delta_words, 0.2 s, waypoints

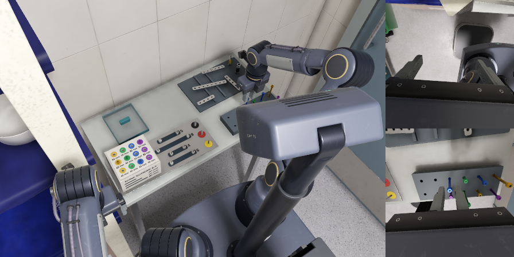R 247 982 779, 0 100 0, 84 0 54, 20. L -194 820 252, 0 100 0, 86 0 52, 110. Base. Camera 1944, 3 84 54, 100 -4 0

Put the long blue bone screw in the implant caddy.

R down 1 close 20 L right 0
